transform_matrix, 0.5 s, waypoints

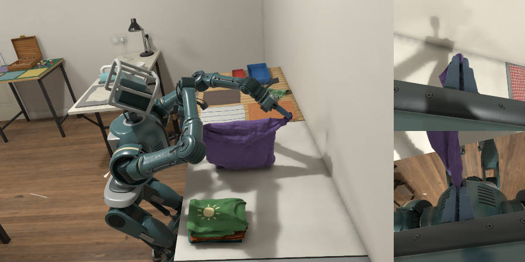R 242 -15 285, -28 14 -95, -2 -99 -14, 3. L 699 -7 281, 74 -27 -62, -12 -95 27, 4. Base. Camera 475 -1178 950, -13 85 -51, 99 6 -14
right matrix: 0.959 -0.019 -0.283 0.242 0.023 -0.990 0.142 -0.015 -0.283 -0.142 -0.949 0.285; gripper: 0.003
left matrix: 0.668 -0.117 0.735 0.699 0.129 -0.954 -0.269 -0.007 0.733 0.275 -0.622 0.281; gripper: 0.004
base: 0.000 0.000 0.000

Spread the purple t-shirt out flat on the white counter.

right matrix: 0.950 -0.011 -0.312 0.242 0.011 -0.998 0.068 -0.076 -0.312 -0.068 -0.948 0.238; gripper: 0.005
left matrix: 0.703 -0.163 0.693 0.700 0.170 -0.907 -0.386 -0.068 0.691 0.389 -0.610 0.235; gripper: 0.000
